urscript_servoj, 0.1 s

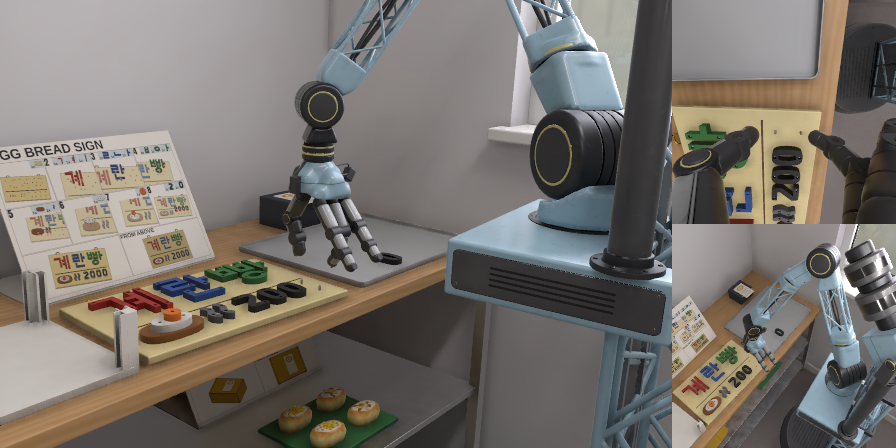R joints 35 33 47 130 -45 35 -125, 541 38 82, 0 -1 -100, -99 15 0, 66, tips 0 -46 176, 30 124 158, 0 44 178, -30 117 163. Torso joints 531. Camera -266 1140 490, 55 -80 -25, -82 -58 3
servoj([0.6132, 0.5796, 0.8194, 2.2705, -0.7899, 0.6070, -2.1796])
rq_move(144)
set_thumb([0.000, -0.046, 0.176])
set_index([0.030, 0.124, 0.158])
set_middle([0.000, 0.044, 0.178])
set_ring([-0.030, 0.117, 0.163])
set_torso([0.531])

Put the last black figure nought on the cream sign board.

servoj([0.7523, 0.5713, 0.8179, 2.2844, -0.7928, 0.5978, -2.3034])
rq_move(143)
set_ring([-0.030, 0.122, 0.159])
